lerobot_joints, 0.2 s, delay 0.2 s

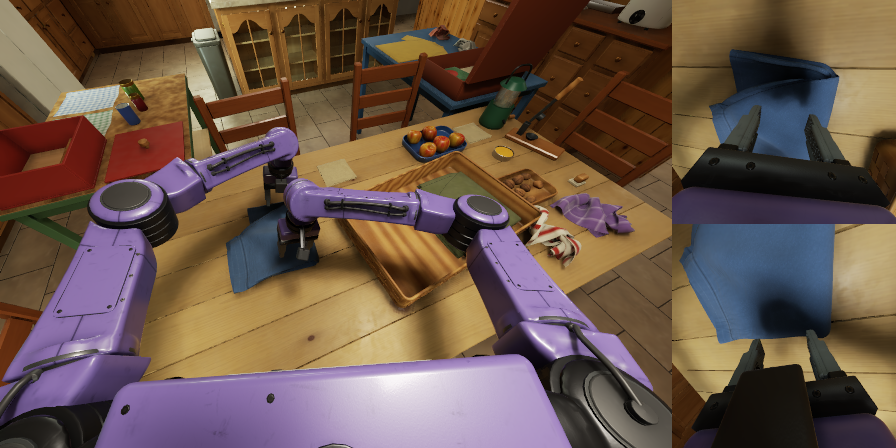R joints 76 13 93 95 -72 -91 91, 428 94 94, -2 25 -97, 27 -93 -25, 62. L joints 92 16 73 58 -52 -107 -96, 609 148 94, -7 21 -98, 13 -97 -22, 62. Torso joints 709. Base. Camera 122 -4 653, 57 -4 -82, -6 -100 0
{"right_j1.pos": 76.3, "right_j2.pos": 13.3, "right_j3.pos": 93.0, "right_j4.pos": 94.6, "right_j5.pos": -72.5, "right_j6.pos": -91.4, "right_j7.pos": 91.4, "right_grip.pos": 66, "left_j1.pos": 92.1, "left_j2.pos": 15.8, "left_j3.pos": 73.2, "left_j4.pos": 58.4, "left_j5.pos": -52.2, "left_j6.pos": -107.0, "left_j7.pos": -96.3, "left_grip.pos": 66, "t1.pos": 708.6, "forward.pos": 0.0, "left.pos": 0.0, "turn_left.pos": 0.0}

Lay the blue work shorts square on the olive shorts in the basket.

{"right_j1.pos": 75.7, "right_j2.pos": 20.3, "right_j3.pos": 94.0, "right_j4.pos": 94.9, "right_j5.pos": -67.7, "right_j6.pos": -92.8, "right_j7.pos": 84.8, "right_grip.pos": 66, "left_j1.pos": 87.8, "left_j2.pos": -3.2, "left_j3.pos": 72.4, "left_j4.pos": 30.2, "left_j5.pos": -49.7, "left_j6.pos": -110.8, "left_j7.pos": -94.7, "left_grip.pos": 66, "t1.pos": 707.4, "forward.pos": -0.2, "left.pos": 0.0, "turn_left.pos": 0.0}
